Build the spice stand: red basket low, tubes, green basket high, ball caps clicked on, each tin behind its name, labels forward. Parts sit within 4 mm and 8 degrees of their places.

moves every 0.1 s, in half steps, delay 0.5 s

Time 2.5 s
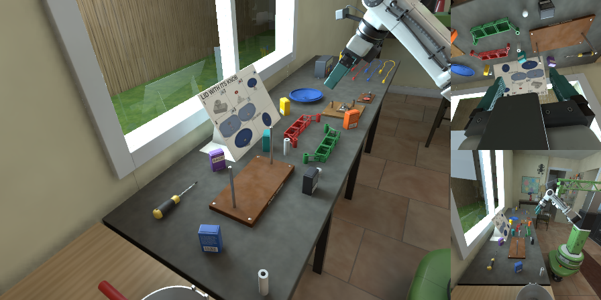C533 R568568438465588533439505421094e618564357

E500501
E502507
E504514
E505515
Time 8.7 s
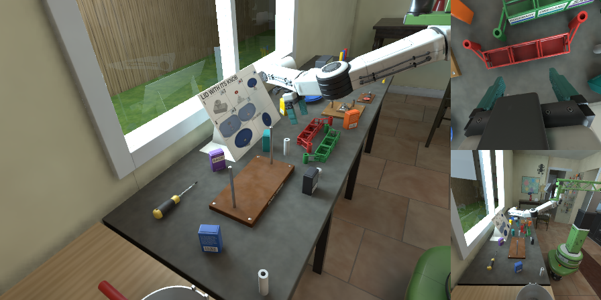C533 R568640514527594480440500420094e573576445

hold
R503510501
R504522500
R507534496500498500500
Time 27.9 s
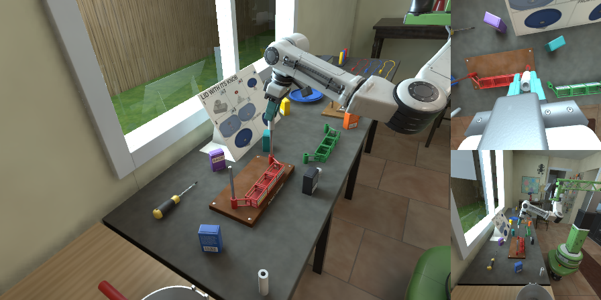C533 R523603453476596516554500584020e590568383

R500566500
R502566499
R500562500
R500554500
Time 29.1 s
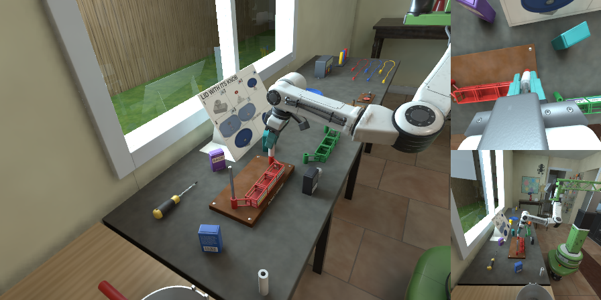C533 R523631453476596516554500584020e596583385

hold
hold
hold
hold
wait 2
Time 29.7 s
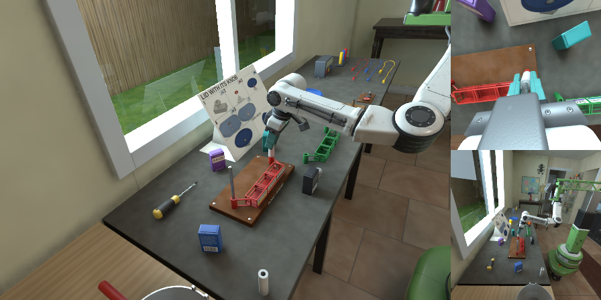C533 R524631453475596516554500584024e596583385

R500488500
R500472500e492482495
R500448500e489470493
R501430502e486464492
R500414500e481456493
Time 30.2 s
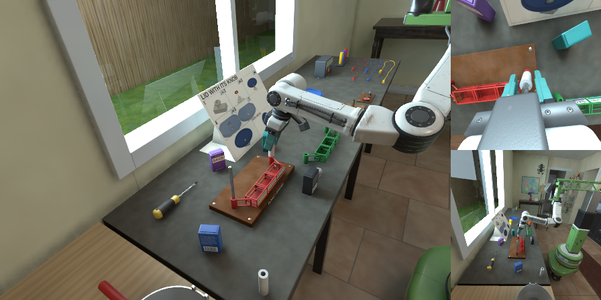C533 R524631453476596516554500584036e596583385

R501410497500498500500e481452493
R498422485500496500500
R496444467500492500500
R493474441498486501500
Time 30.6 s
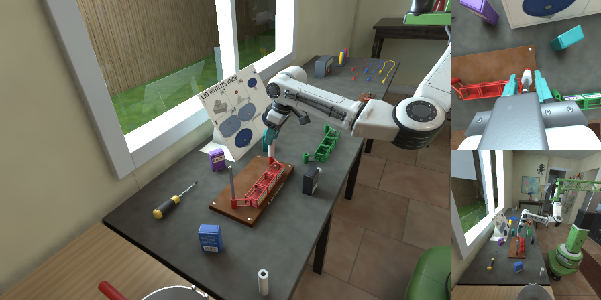C533 R524621453475596516554500584036e594577384

R490496422498482501505
R489512404499478503500
R488520395499476503508e544508461
R487526391498476504500e545506463
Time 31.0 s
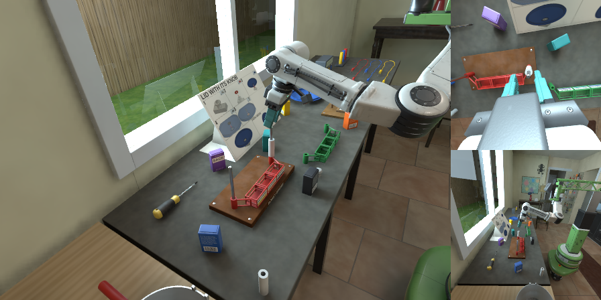C533 R523605449475596515551500586036e592569381

R486526389498476504504e543506467
R487526391499474503500
R486526392500474504500
R486528392499474505500
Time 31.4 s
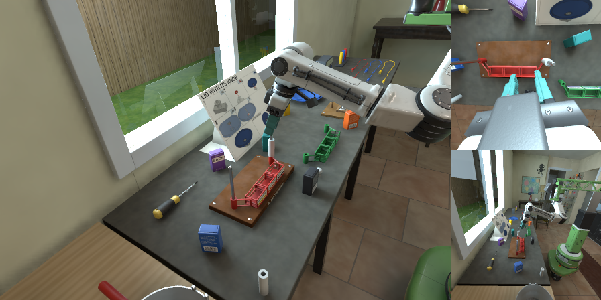C533 R521607430472595510537501593042e600570374

R487528391499476505500
R487526391499476505500e528506485
R489526392499474505500e525502487
R489526392500474507500e520504490
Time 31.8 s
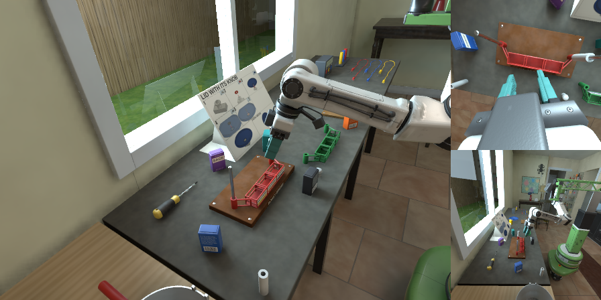C533 R517612407468595504519503598046e609573368

R487526393500476507500e515506493
R487526391500476507500e510506497
R486526392500476507500e504504500
R487528393501476509500e498502501
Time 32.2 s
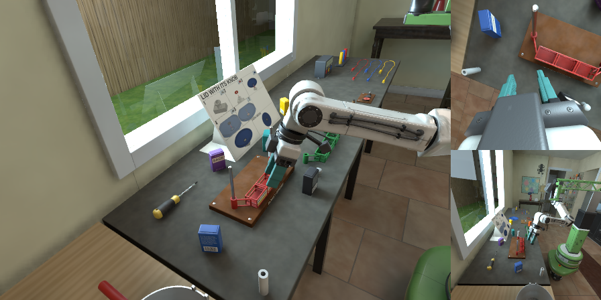C533 R514618383464593497501504600046e615574365

R487528398501476509500
R490524410501480506500
R491522428500484504500
R493516453500490504500
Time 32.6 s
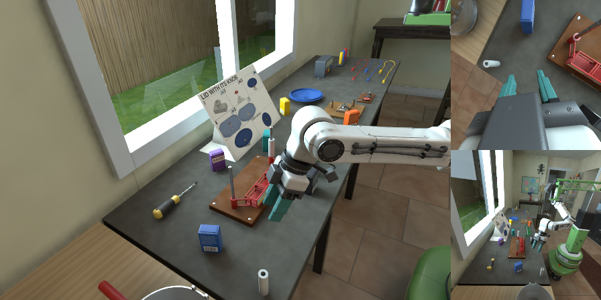C533 R511624360461592491483503598046e617576364

R496512474499494503500
R498506489
hold
hold
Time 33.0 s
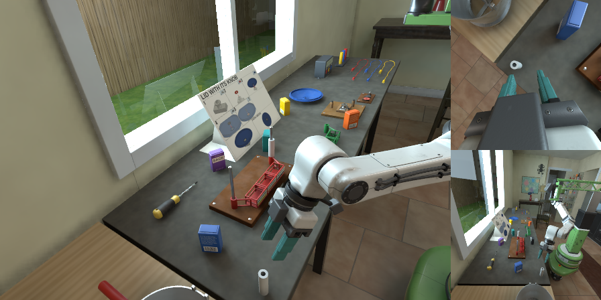C533 R509630341459590486468500595046e614575365

hold
hold
R496508498
R491520496
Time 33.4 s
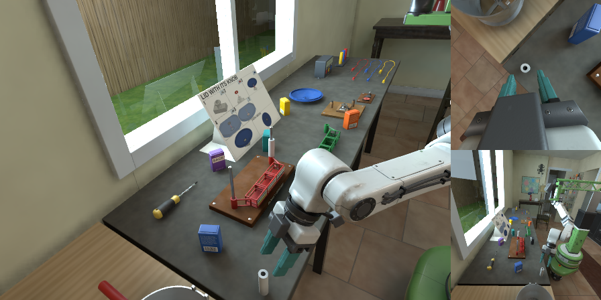C533 R508632337458589484465500594046e613575366

R482534494
R477542493499500503500
R479546492
R481542493500500500460
R485528495500500500460
R492516498500500500460
